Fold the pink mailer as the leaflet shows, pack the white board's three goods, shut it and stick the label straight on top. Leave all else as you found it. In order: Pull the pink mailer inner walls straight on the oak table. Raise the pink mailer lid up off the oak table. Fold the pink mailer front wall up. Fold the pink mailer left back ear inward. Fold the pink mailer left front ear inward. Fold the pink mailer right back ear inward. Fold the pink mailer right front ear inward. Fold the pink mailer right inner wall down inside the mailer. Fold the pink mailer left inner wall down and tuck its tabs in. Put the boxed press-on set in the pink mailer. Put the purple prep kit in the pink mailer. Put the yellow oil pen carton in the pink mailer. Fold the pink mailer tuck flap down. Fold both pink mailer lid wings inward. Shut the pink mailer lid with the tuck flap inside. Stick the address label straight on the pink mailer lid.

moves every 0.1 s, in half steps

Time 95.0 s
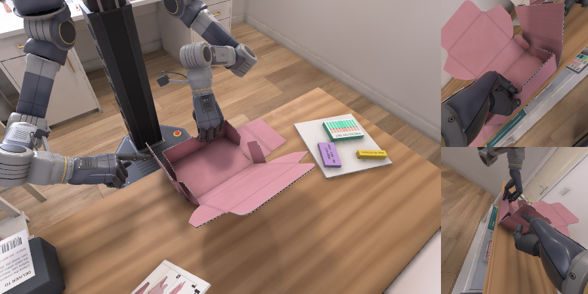C551 R440647343526596510590472535000t530583588i526640602m506540564r491537559l479538554e364640379 L490651385494600504464494593000t516460623i521447625m504451625r488455621l473451609e523634465

Ri502504495
hold
Ri502504495
Ri501504494
Rt497481520i497477517m500499520r499497520l501496515
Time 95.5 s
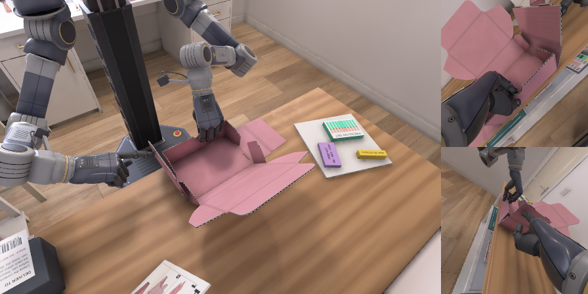C551 R440647344526596510590472535000t530583588i528643598m506540564r491537559l479538554e364640379 L490651385494600504464494593000t516460623i521447625m504451625r488455621l473451609e523634465

Rt489436536i492423526m499529556r497523555l499507542
Rt488437532i493424522m499541555r496543558l493539552
Rt490454515i497447503r498542535l494553536
Rt493476502i500476495m499522508r500523509l496536512
Rt496488500i500510502m499513503r500513502l498516500
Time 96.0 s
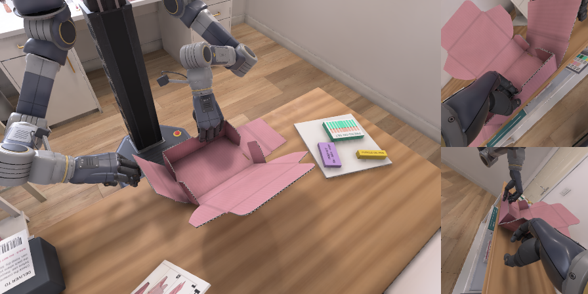C551 R440647344526596510590472535038t517516625i520560621m504579624r488576620l473581610e364640379 L490651385494600504464494593000t516460623i521447625m504451625r488455621l473451609e523634465

Rt498493500i501522504m499510502l500506499
Ri501523503m500507501
hold
Rm500501500
Rm500499500
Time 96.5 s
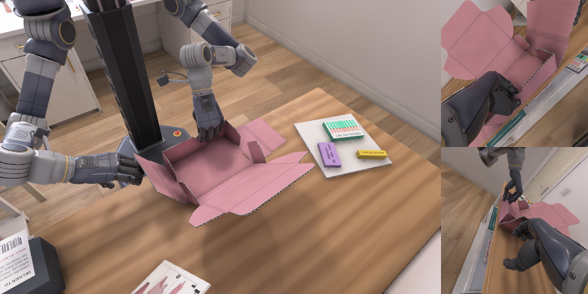C551 R440647344526596510590472535062t515510625i521584625m504589626r487585622l473587609e364640379 L490651385494600504464494593000t516460623i521447625m504451625r488455621l473451609e523634465

R504496502
R515486506498496501500m500498500
R526478509498492504500m500498500
R533474511498492504500m500498499
R534472513500492503500
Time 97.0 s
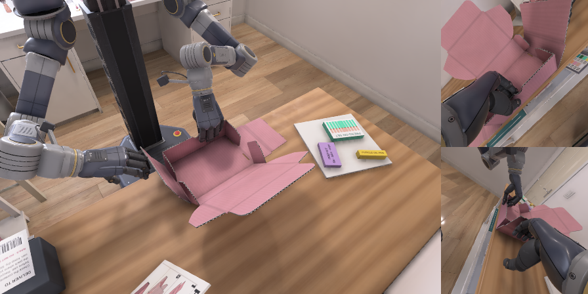C551 R446642346523597511588474540060t515509625i521584625m504585625r487585622l473587609e368637376 L490651385494600504464494593000t516460623i521447625m504451625r488455621l473451609e523634465

R532472513498492501500m500499499
R532474513497492503500
R534478516497490505500
R534478519495488507500m501500500
R534480519495488507500
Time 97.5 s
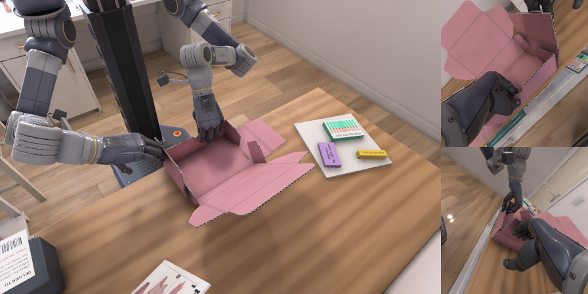C551 R455635349518598510585480549059t515509625i521584625m504584625r487585622l473587609e375631371 L490651385494600504464494593000t516460623i521447625m504451625r488455621l473451609e523634465

R534484519497488505500e527470482
R537490519501488502500
R537496519503488497500m500502501
R534506519505490491500m499502501
R532514520508494488500m499503501
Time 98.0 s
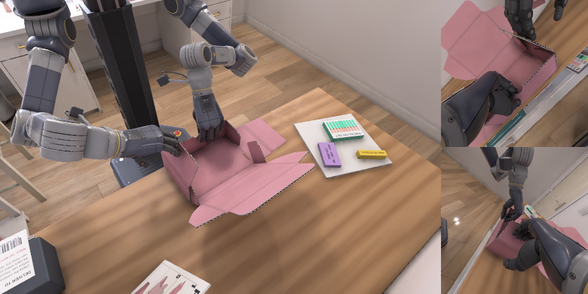C551 R464634354519597514579476557059t515509625i521583625m504582625r487585622l473587609e382627369 L490651385494600504464494593000t516460623i521447625m504451625r488455621l473451609e523634465

R527524519511496485500
R524530519513500481500m500504500
R520534514513500481500i500503501m500504500
R516534513511500485500
R509522508506500492500
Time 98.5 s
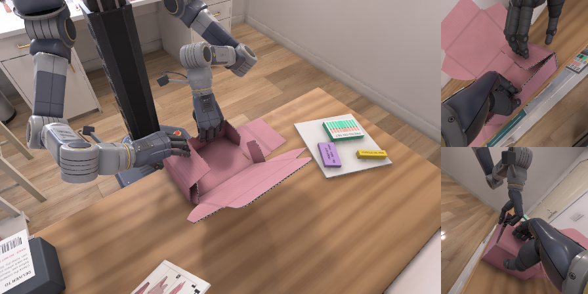C551 R470641358533591524574459554060t515509625i521585626m504584625r487585622l473587609e384637374 L490651385494600504464494593000t516460623i521447625m504451625r488455621l473451609e523634465

Rm500503501
R501506502500500500500m500504501
R501504502
hold
Ri500499500 L498514504t501482493i499510496m501505497r500501499
L498510504t500499500i500501500m500501500r500501500
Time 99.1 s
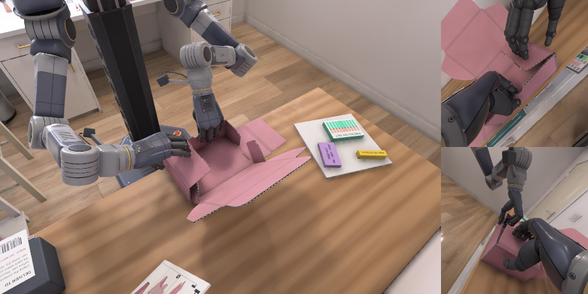C551 R470642359535590525573457554061t515509625i521585626m504585625r487585622l473587609e384638375 L490651385494600504464494593000t516461623i521447625m504451625r488454621l473451609e523634465

L497506503t500501500i500499500m500499500r500498500l500498500
Ri500499499 L497502503t500502500i500497500m500497500r500497500l500497500
Rm499502501 L497478505497498497500t500503499i500496499m500496499r500496500l500496500
L495446504494494492500t499508500i500492500m500493499r500487501l500488500e508468478
Rm499500501 L511436509489498491500t499509500i500490500m500487500r500482502l500483500
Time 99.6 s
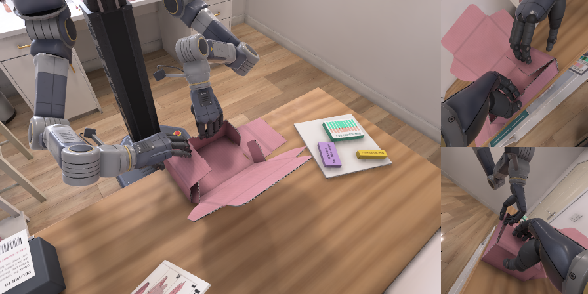C551 R470642359534590525573457554061t515509625i521584625m504587626r487585622l473587609e384638375 L490644385498600502461497592011t516468624i522439625m504444624r488445621l472442609e524631463

Rm500499501 L539452522485508492500t499506501i500493500r500487500l500488500
L565478534483518496500r500493500l500493500
Rm500497500 L580496542483528499500l500498500
L586504543482530497500e508538619
Rm500497500 L586506543482530497500
